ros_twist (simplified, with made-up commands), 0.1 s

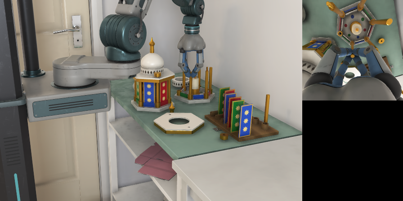R 542 101 885, 0 0 -100, 24 -97 0, 7, tips 0 -13 157, 13 0 157, 0 13 157, -13 0 157. Base. Camera -173 -1286 1304, 34 88 -33, 93 -37 -1

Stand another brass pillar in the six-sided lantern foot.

twist: {linear: {x: 0.000, y: 0.000, z: 0.000}, angular: {x: 0.00, y: 0.00, z: 0.00}}
gripper: {position: 0.011}
thumb: {thumb_x: 0.000, thumb_y: -0.018, thumb_z: 0.002}
index: {index_x: 0.029, index_y: 0.000, index_z: 0.001}
middle: {middle_x: 0.000, middle_y: 0.029, middle_z: 0.002}
ring: {ring_x: -0.024, ring_y: 0.000, ring_z: -0.003}
cmd_vel: {linear: {x: 0.000, y: 0.000}, angular: {z: 0.00}}
